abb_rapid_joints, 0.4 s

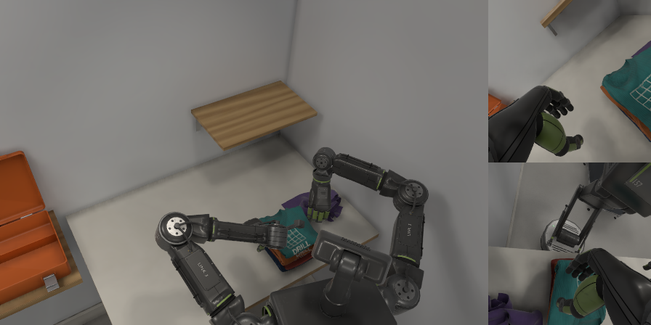R joints 107 36 -100 84 120 -100 -115, 466 -201 191, 31 -9 -95, -91 25 -32, 46, tips 14 17 125, 21 77 125, 4 77 125, -13 78 122, -28 80 109. L joints 115 27 -100 132 69 -95 117, 387 69 196, 9 3 -100, -97 -22 -10, 46, tips 15 -17 125, 21 -77 126, 4 -77 125, -13 -78 122, -28 -80 110. Torso joints 366. Base. Camera -446 404 1429, 68 -23 -70, -28 -96 5
T_ROB_R: MoveAbsJ [106.9,36.0,-100.5,84.4,119.7,-99.9,-115.5], vmax, fine, tool0;
T_ROB_R: g_MoveTo 45.5;
T_ROB_R: Set_thumb [14.4,16.7,124.6];
T_ROB_R: Set_index [21.0,77.1,125.4];
T_ROB_R: Set_middle [4.0,77.4,125.2];
T_ROB_R: Set_ring [-12.7,77.7,121.5];
T_ROB_R: Set_little [-27.8,79.7,109.3];
T_ROB_L: MoveAbsJ [114.6,27.1,-100.4,132.4,69.2,-95.5,117.2], vmax, fine, tool0;
T_ROB_L: g_MoveTo 45.7;
T_ROB_L: Set_thumb [15.0,-16.8,124.6];
T_ROB_L: Set_index [21.0,-77.5,125.6];
T_ROB_L: Set_middle [4.0,-77.5,125.2];
T_ROB_L: Set_ring [-12.7,-77.8,121.6];
T_ROB_L: Set_little [-28.0,-79.9,109.6];
Set_torso [365.9];
Set_base [0.0,0.0,0.0];

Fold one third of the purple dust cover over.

T_ROB_R: MoveAbsJ [107.1,36.8,-100.4,85.5,119.8,-99.7,-115.2], vmax, fine, tool0;
T_ROB_R: Set_thumb [14.5,16.7,124.6];
T_ROB_R: Set_index [21.0,76.5,125.5];
T_ROB_R: Set_middle [4.1,76.7,125.1];
T_ROB_R: Set_ring [-12.6,77.9,121.5];
T_ROB_R: Set_little [-27.7,79.1,109.3];
T_ROB_L: MoveAbsJ [114.8,26.4,-100.1,132.7,69.7,-96.1,118.0], vmax, fine, tool0;
T_ROB_L: g_MoveTo 46.0;
T_ROB_L: Set_thumb [15.1,-16.5,124.6];
T_ROB_L: Set_index [21.0,-77.6,125.6];
T_ROB_L: Set_middle [4.0,-77.5,125.1];
T_ROB_L: Set_ring [-12.6,-77.9,121.6];
T_ROB_L: Set_little [-27.9,-80.1,109.6];
Set_base [65.1,51.7,-7.5];
